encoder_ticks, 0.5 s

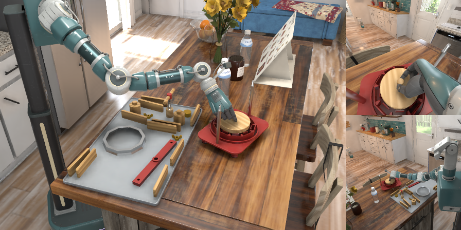R joints 39 39 -19 59 2 -69 108, 661 -543 100, 50 -6 -86, -13 -99 0, 8, tips 17 29 124, 16 60 126, 7 45 63, -10 43 56, -22 42 51. Torso joints 886. Base. Camera 79 -1581 904, 25 79 -56, 95 -31 -2
2490,2493,1831,2721,2065,1259,3278,8,17,29,124,16,60,126,7,45,63,-10,43,56,-22,42,51,886,0,0,2048

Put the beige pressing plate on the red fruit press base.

2488,2486,1829,2703,2058,1276,3285,0,18,47,119,19,42,119,7,45,62,-11,43,56,-22,42,51,886,0,0,2048
